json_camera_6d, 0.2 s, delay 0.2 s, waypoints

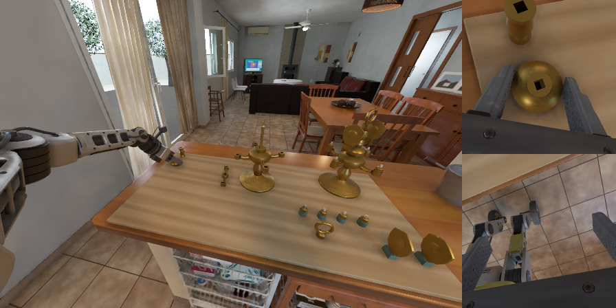R 386 135 183, 0 85 52, 94 18 -30, 110. L -257 29 721, 39 43 82, 78 33 -54, 52. Base. Head 20 31. Camera 428, 0 -85 -52
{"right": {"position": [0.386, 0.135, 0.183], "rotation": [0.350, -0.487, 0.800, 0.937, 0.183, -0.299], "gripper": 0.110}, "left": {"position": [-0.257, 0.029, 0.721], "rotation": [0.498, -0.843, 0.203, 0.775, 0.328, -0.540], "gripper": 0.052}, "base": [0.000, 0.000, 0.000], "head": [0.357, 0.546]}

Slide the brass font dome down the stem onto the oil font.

{"right": {"position": [0.386, 0.135, 0.183], "rotation": [0.350, -0.487, 0.800, 0.937, 0.183, -0.299], "gripper": 0.110}, "left": {"position": [-0.253, 0.013, 0.711], "rotation": [0.492, -0.847, 0.200, 0.777, 0.324, -0.540], "gripper": 0.042}, "base": [0.000, 0.000, 0.000], "head": [0.357, 0.546]}
